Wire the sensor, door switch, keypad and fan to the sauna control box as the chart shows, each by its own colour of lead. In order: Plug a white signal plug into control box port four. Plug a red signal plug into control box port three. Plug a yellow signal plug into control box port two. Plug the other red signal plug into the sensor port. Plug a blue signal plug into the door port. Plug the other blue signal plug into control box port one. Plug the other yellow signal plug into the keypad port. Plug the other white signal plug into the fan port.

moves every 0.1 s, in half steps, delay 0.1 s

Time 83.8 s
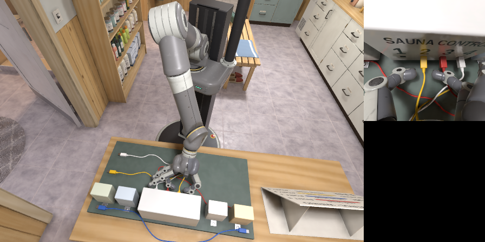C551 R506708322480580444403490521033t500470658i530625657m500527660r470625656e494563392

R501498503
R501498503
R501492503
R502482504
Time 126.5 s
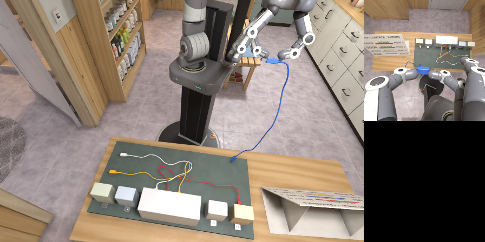C551 R563568362495591460401500513022t500474658i530595676m500519660r470600674e517523473

hold
hold
hold
Rt500510495m500487494
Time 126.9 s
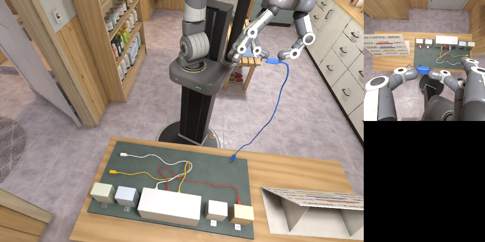C551 R563568362495591460401500512022t500474658i530595676m500519660r470600674e517523473

hold
hold
hold
hold
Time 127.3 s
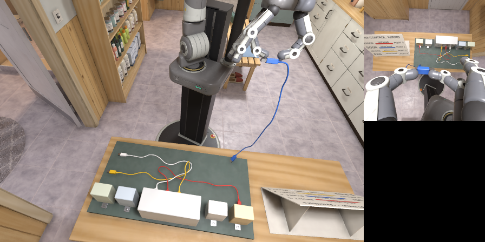C551 R563568362495591460401500512022t500474658i530595676m500519661r470600674e517523473

hold
hold
hold
hold
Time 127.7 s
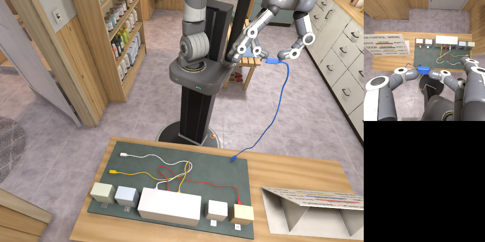C551 R563568362495591460401500512022t500474658i530595676m500519661r470600674e517523473

hold
hold
hold
hold
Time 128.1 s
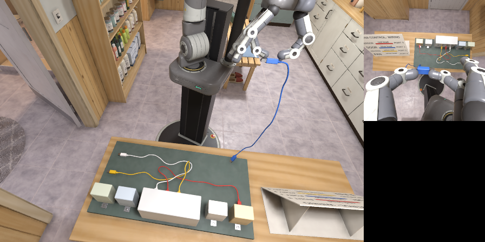C551 R563568362495591460401500512022t500474658i530595676m500519661r470600674e517523473

R494494491
R489486480
R485482473
R482482470
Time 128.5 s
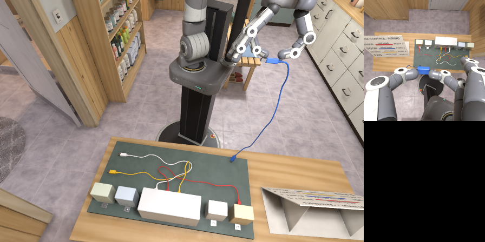C551 R562566359495591460401500512022t500474658i530595676m500519661r470600674e517523472

R479484474
R477490477503502499500
R476494481
R477498487
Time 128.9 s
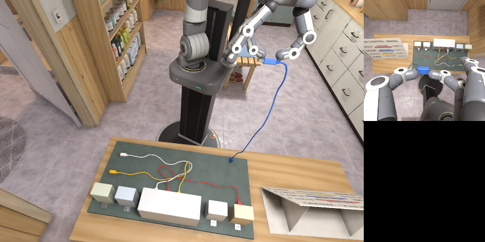C551 R557563353495592461401500513022t500474658i530595676m500519661r470600674e519522468

R475502495503500499500
R467504502506500499500
R457508517508500498500
R451512537513500499500
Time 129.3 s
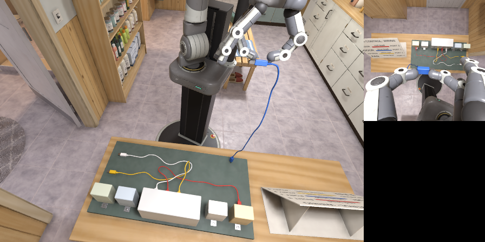C551 R551564353496593464401500513022t500474658i530595676m500519661r470600674e519522467

R444510554516500499500
R441512561518500498500
R441518561518500498500
R438526559520500499500
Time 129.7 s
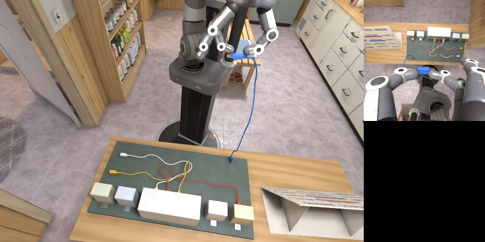C551 R538567365497597475401501513022t500474658i530595676m500519661r470600674e516523474

R431534555520500499500e480506525
R426544548518500498500
R423550542518500498500
R429550534516500499500
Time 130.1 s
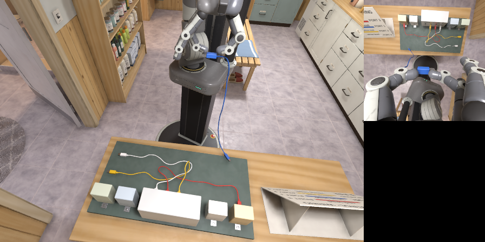C551 R523575377499599487401501513022t500474658i530595676m500519661r470600674e511524481

R448538523512500501500
R468524515
R485510507504500501500
R496502502
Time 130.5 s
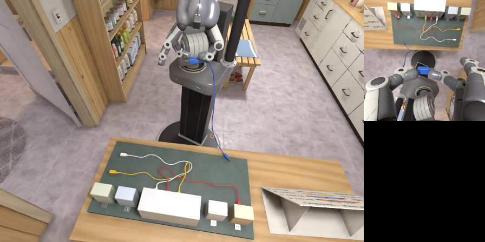C551 R513583381500600494401501513022t500474658i530595676m500519661r470600674e511525484

hold
hold
hold
hold
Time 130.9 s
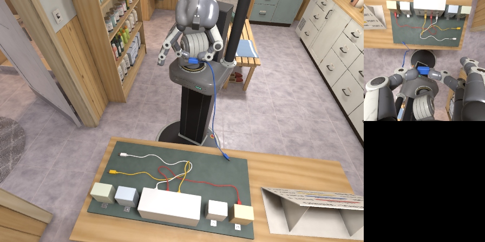C551 R513583382500600495401500513022t500474658i530595676m500519661r470600674e511524483

hold
hold
hold
hold
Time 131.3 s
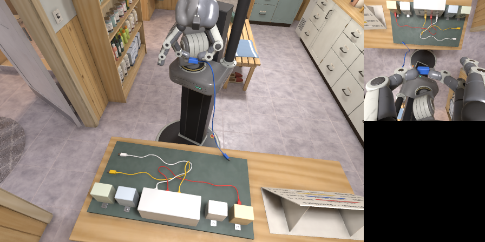C551 R513583381500600495401500513022t500474658i530595676m500519661r470600674e511524483

hold
hold
hold
hold
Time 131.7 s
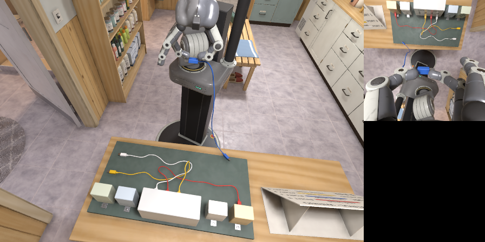C551 R513583381500600495401500513022t500474658i530595676m500519661r470600674e511524483

hold
hold
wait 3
R493502485497500501500
R484504467
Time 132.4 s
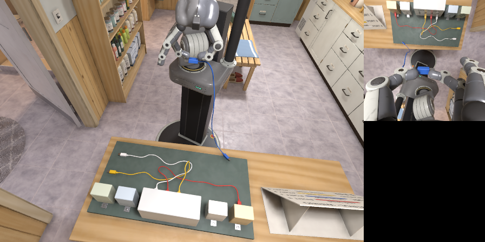C551 R513583381500600495401500513022t500474658i530595676m500519661r470600674e511524483

R470508441494500501500
R460512417489500502500
R453512405487502501500
R450512400487502501500
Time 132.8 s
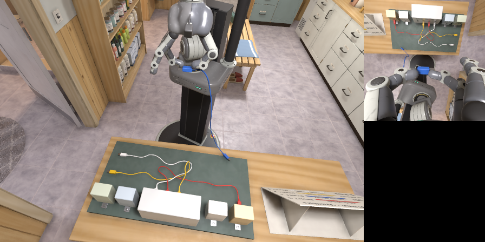C551 R507584369499600491401500513022t500474658i530595676m500519661r470600674e514523474

R449512402486500503500
R448514406486500503500m500485493
R446516417489500502500
R443518427489500502500
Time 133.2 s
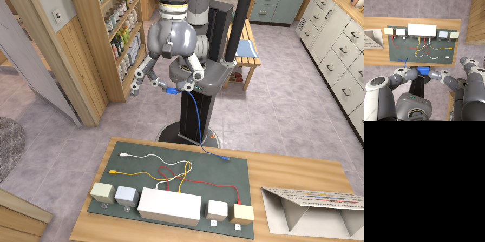C551 R496587348498599483401500513022t500474658i530595676m500519661r470600674e518523456

R443522439489502502500
R443524452492502502500
R443524459493500500500
R444522462493500500500e502512455
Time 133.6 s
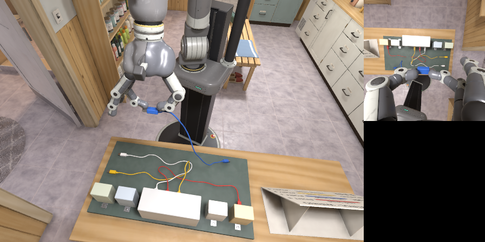C551 R484592334497597478401500513022t500474658i530595676m500519661r470600674e519526442

R454518468494500501500
R469514479494500501500
R482508490
R494500498
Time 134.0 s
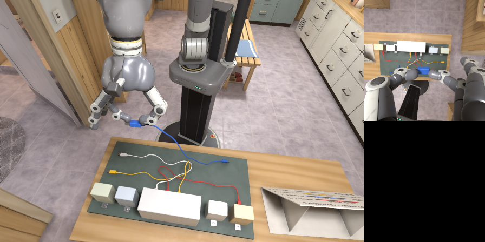C551 R474597327497597475401500513022t500474658i530595676m500519661r470600674e519528433

hold
hold
hold
hold
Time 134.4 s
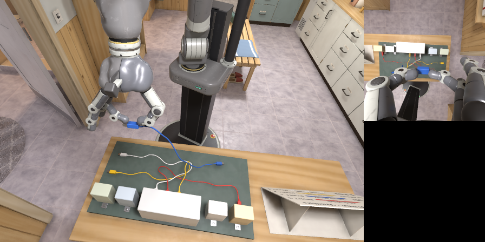C551 R473597327497596474401500513022t500474658i530595676m500519661r470600674e519528433

hold
hold
hold
hold
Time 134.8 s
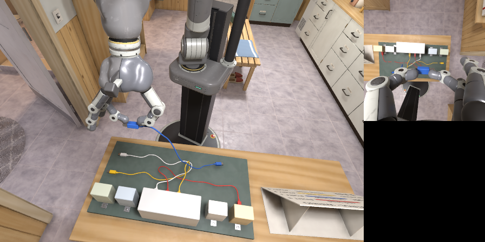C551 R473597327497596474401500513022t500474658i530595676m500519661r470600674e519528433

hold
hold
hold
hold
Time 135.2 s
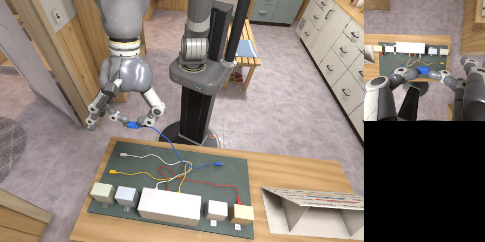C551 R473597327497596474401500513022t500474658i530595676m500519661r470600674e519528433

hold
hold
R493508510
R485522521502502501500
R470540540503504499500
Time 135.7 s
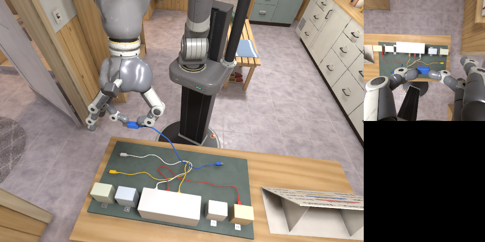C551 R473597327497596474401500513022t500474658i530595676m500519661r470600674e519528434

R458556558503504499500
R448570573503506499500
R442578581504506498500
R441582583506506499500t500509496m500485491
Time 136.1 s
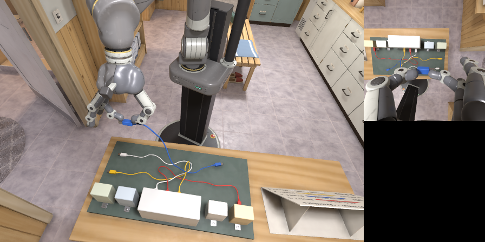C551 R464609339496597476401500517022t500474658i530595676m500519661r470600674e517526440

R440584580506508499500
R442588577506508499500
R445594574507508500500
R449600564508510498500
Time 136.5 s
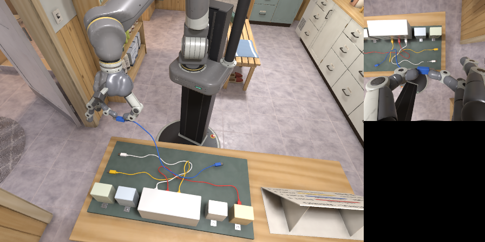C551 R451628357496598480402501522022t500474659i530595676m500519660r470600674e514526441

R452606557509512497500
R454610546511512498500
R456614540511512498500
R462618534512512496500
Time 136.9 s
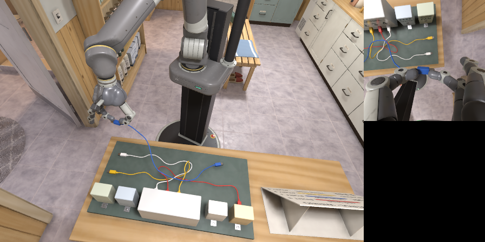C551 R440652370497599487404501529022t500474659i530595676m500519660r470600674e508530430

R464622531512514496500
R462622530512514496500
R464620528512514496500
R467610523511512498500
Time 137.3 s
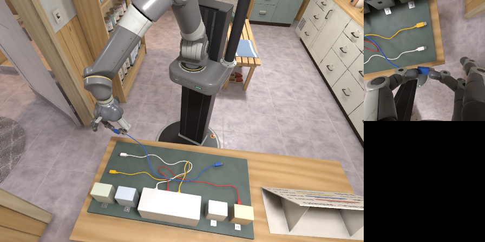C551 R432678378500600497408501539022t500474659i530595676m500519660r470600674e497543412

R475598519508510498500
R485580511504506501500
R491566506502504501500
R496556502
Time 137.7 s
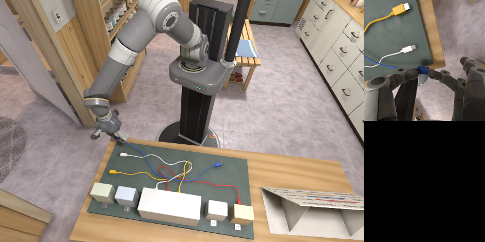C551 R426700382503600504411501546022t500474659i530595676m500519660r470600674e486557400

R500548500
R498540499
R500530500
R500516500
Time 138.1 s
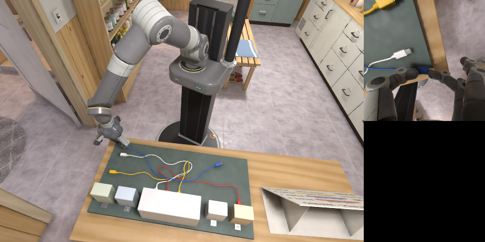C551 R426712382503600505411500547022t500474659i530595676m500519660r470600674e482564397

R500504500
hold
hold
Rt500507497m500489495
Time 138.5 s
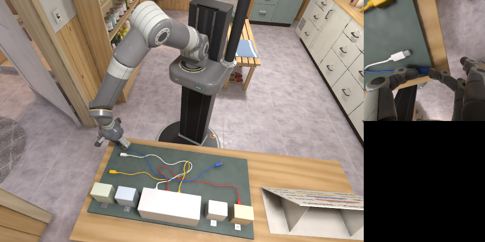C551 R426714382502600504411500547022t500474659i530595676m500519660r470600674e481566396

Rt500503499m500496499
Rt500499500m500501500
R500502500t500498500m500502500
Rt500496500m500504500
R500500500t500495500i500502499m500506500r500502499
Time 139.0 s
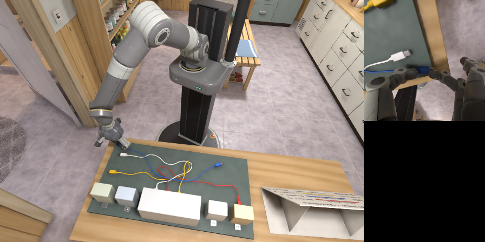C551 R426714382502600504411500547024t500473659i530595676m500520661r470600674e481566396

hold
Rt500498500i500505498r500504498
Rt500501500i500515492r500512492
Rt500502500i500517490r500516489
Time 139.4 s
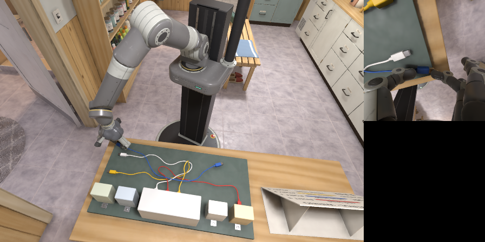C551 R426714382502600504411500547033t500469658i530599674m500525661r470604673e481566396

Ri500516490r500515489
Rt500502500i500514490r500511491
R500502500i500511492r500507494
Ri500507494r500505496
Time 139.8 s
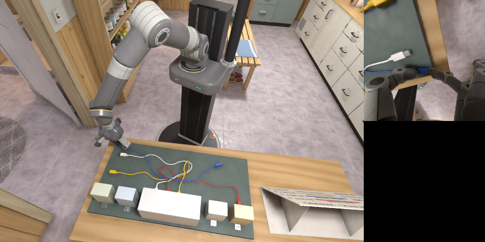C551 R426714382502600504411500547031t500471658i530619662m500525661r470621661e481566396

hold
R500492500
R503478499500498500500i500501499
R518452498497484501500r500501499
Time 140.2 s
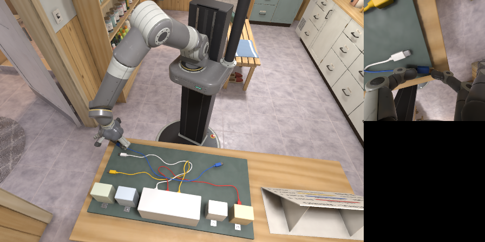C551 R426713382502600504411500546030t500472658i530624658m500525661r470624658e481565396

R538428494493466500500
R570418490487448501500
R598422485486434503500r500502498
R612430482483428503500
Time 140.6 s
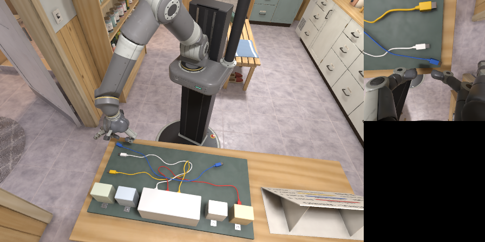C551 R437698380501600497402501517030t500472658i530624657m500525661r470623659e488551406

R618440479481426499500
R622454482480428494500
R626468479480428491500
R627480478479428488500e498480545
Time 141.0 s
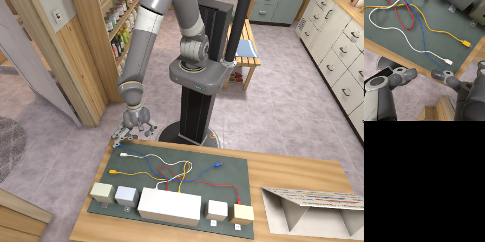C551 R464686376506599484408499462030t500472658i530624657m500525661r470623659e496536424

R628488476480430484500e489492526
R629496474479432481500e478502511
R629502474479436478500e466512496
R629510474477438477500e456522482
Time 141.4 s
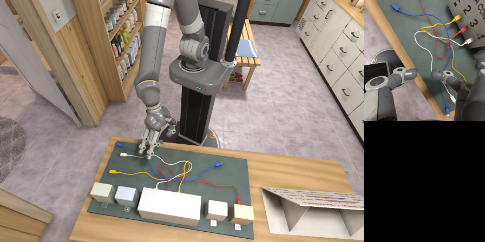C551 R492683370526594478440497420030t500472658i530624657m500525661r470623659e496533431

R629516474477440477500e447534468
R627524473478442475500
R626532472478444473500
R617542474478450473500e429582427
